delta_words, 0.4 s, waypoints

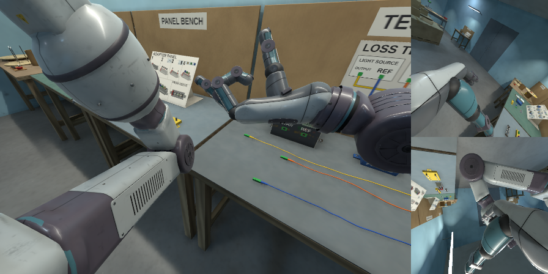R 48 66 333, -44 -54 71, -83 54 -10, 83, tips 21 -14 152, 22 126 154, 9 55 93. L -392 0 384, -33 42 85, 93 0 36, 119, tips 21 14 152, 30 -130 154, 6 -130 154. Base. Camera 446, 0 58 82, 100 0 0

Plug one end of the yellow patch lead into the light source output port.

R right 27 down 59 away 37 tipaway 24 cw 10 tipright 40t500500500i500504498m500500500 L right 0 B500500500
